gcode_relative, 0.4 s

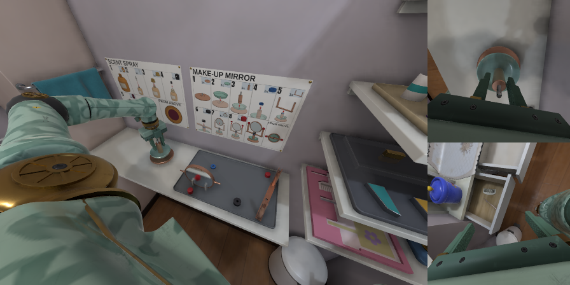R 262 -271 953, -4 -54 -84, -75 57 -33, 110. L 317 620 975, 1 0 -100, 100 -2 1, 36. Base. Head 42 41. Camera 106 57 1457, 56 51 -65, 67 -74 0

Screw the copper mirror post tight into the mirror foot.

T2 G91 G1 X-0.5 Y0.9 Z0.8 A0.0 B0.0 C0.0 S21.2
